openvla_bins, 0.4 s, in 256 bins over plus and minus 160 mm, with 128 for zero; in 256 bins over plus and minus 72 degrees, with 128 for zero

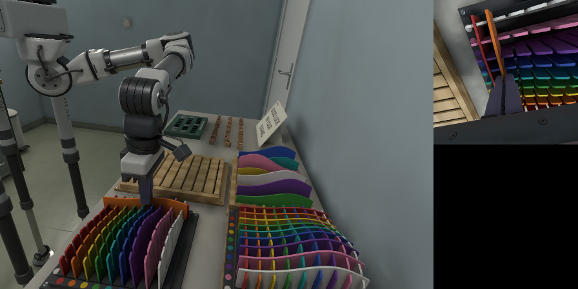R -154 115 519, -9 90 43, -11 42 -90, 2. Base. Camera 397, 10 -90 -43

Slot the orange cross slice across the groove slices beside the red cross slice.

129 130 129 128 128 128 1 128 128 128
